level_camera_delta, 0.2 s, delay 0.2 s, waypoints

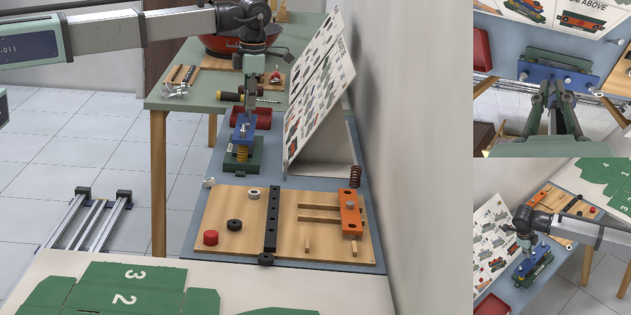R 54 543 1626, 0 100 0, 17 0 -99, 12. Camera 1487, 2 39 92, 100 -4 0

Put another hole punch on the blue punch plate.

R500515500500500500488
